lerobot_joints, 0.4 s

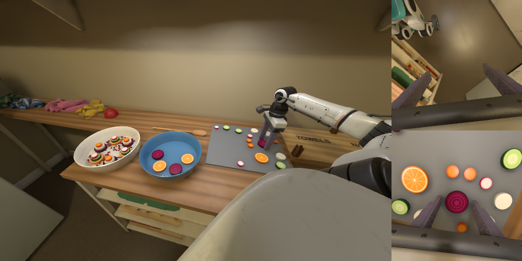R joints 117 108 -116 86 -98 89 -62, 256 -665 877, 0 0 -100, 66 -75 0, 73. L joints 14 136 3 93 137 -103 5, 304 447 1235, 0 0 -100, 0 100 0, 128. Torso joints 364. Base. Head -43 38. Camera 133 -59 1346, 58 -54 -61, -68 -73 0
{"right_j1.pos": 117.0, "right_j2.pos": 108.4, "right_j3.pos": -116.0, "right_j4.pos": 85.8, "right_j5.pos": -98.1, "right_j6.pos": 89.1, "right_j7.pos": -62.0, "right_grip.pos": 57, "left_j1.pos": 13.9, "left_j2.pos": 135.9, "left_j3.pos": 2.9, "left_j4.pos": 93.3, "left_j5.pos": 137.1, "left_j6.pos": -103.5, "left_j7.pos": 4.5, "left_grip.pos": 100, "t1.pos": 363.5, "forward.pos": 0.0, "left.pos": 0.0, "turn_left.pos": 0.0, "pan.pos": -43.1, "tilt.pos": 37.8}

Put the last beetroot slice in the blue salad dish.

{"right_j1.pos": 117.1, "right_j2.pos": 108.3, "right_j3.pos": -117.1, "right_j4.pos": 85.5, "right_j5.pos": -98.1, "right_j6.pos": 88.2, "right_j7.pos": -62.1, "right_grip.pos": 55, "left_j1.pos": 13.9, "left_j2.pos": 135.9, "left_j3.pos": 2.9, "left_j4.pos": 93.3, "left_j5.pos": 137.1, "left_j6.pos": -103.5, "left_j7.pos": 4.5, "left_grip.pos": 100, "t1.pos": 363.4, "forward.pos": 0.0, "left.pos": 0.0, "turn_left.pos": 0.0, "pan.pos": -43.0, "tilt.pos": 37.8}
